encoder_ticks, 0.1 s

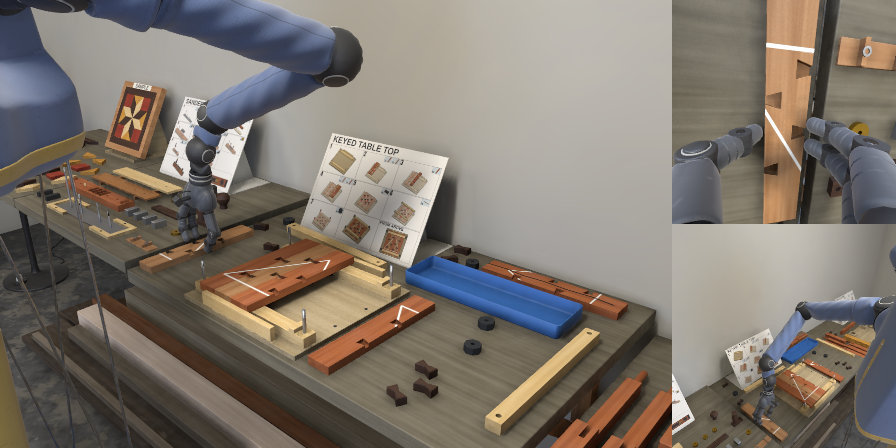R joints 68 37 -105 105 -54 -24 86, 625 -99 38, 7 17 -98, 42 89 18, 56, tips 0 -40 177, 15 39 179, -15 39 178. Torso joints 901. Base. Camera -777 -992 724, 88 31 -37, 32 -95 -2
2818,2468,848,3245,1429,1773,3029,56,0,-40,177,15,39,179,-15,39,178,901,0,0,2048

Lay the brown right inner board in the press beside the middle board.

2812,2467,848,3241,1435,1769,3023,50,0,-35,177,15,34,179,-15,35,179,901,0,0,2048
